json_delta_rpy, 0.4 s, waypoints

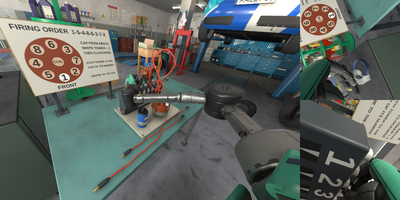R 688 -294 978, 41 -89 -20, 90 37 21, 0, tips 17 47 122, 24 56 125, 5 44 122, -10 41 62, -21 40 56. L 471 369 1145, 35 68 -64, -75 61 25, 24, tips 15 -27 124, 24 -66 125, 7 -66 125, -10 -40 66, -21 -39 60. Base. Head -30 22. Camera 179 -46 1235, 70 -46 -54, -49 -87 11

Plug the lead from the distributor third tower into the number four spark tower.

{"right": {"position": {"x": -2.2, "y": 7.5, "z": 14.7}, "rotation": {"roll": -1.4, "pitch": 10.6, "yaw": 2.7}, "grip": 0.20, "thumb": {"thumb_x": -1.4, "thumb_y": -18.9, "thumb_z": 2.5}, "index": {"index_x": 0.2, "index_y": 9.1, "index_z": 0.0}, "middle": {"middle_x": 0.0, "middle_y": 20.9, "middle_z": 3.8}, "ring": {"ring_x": 0.1, "ring_y": -0.1, "ring_z": 2.7}, "little": {"little_x": 0.2, "little_y": -1.0, "little_z": 2.1}}, "left": {"position": {"x": -0.1, "y": -0.5, "z": 0.0}, "thumb": {"thumb_x": 0.1, "thumb_y": 0.0, "thumb_z": 0.0}, "ring": {"ring_x": 0.0, "ring_y": 0.0, "ring_z": 0.1}, "little": {"little_x": 0.1, "little_y": 0.3, "little_z": 0.0}}, "base": {"forward": 0.1, "left": 0.0, "turn_left": 0.0}, "head": {"pan": 0.2, "tilt": 0.0}}
